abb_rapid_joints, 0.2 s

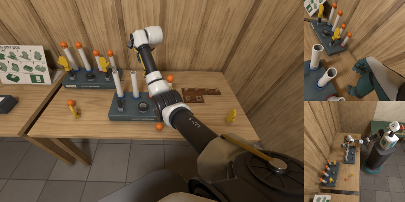R joints 59 4 62 4 -82 -3, 693 -268 299, 2 0 -100, 100 1 2, 49, tips 15 15 124, 21 78 125, 4 79 125, -13 78 121, -28 81 110. Torso joints 420. Base. Head -25 48. Camera 65 -34 721, 60 -28 -75, -42 -91 0
MoveAbsJ [59.1,4.5,61.6,4.3,-82.3,-2.6], vmax, fine, tool0;
g_MoveTo 48.7;
Set_thumb [15.1,14.8,123.9];
Set_index [20.9,78.4,125.4];
Set_middle [3.6,78.6,125.3];
Set_ring [-13.0,78.3,121.1];
Set_little [-27.7,81.1,109.6];
Set_torso [419.9];
Set_base [0.0,0.0,0.0];
Set_head [-24.9,48.1];

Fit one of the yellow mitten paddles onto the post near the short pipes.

MoveAbsJ [59.0,4.7,61.7,4.5,-82.4,-2.6], vmax, fine, tool0;
Set_thumb [15.2,14.9,123.9];
Set_index [21.0,78.3,125.4];
Set_middle [3.6,78.4,125.3];
Set_ring [-12.9,78.4,121.1];
Set_little [-27.6,81.5,109.5];
Set_base [28.9,43.3,-5.5];
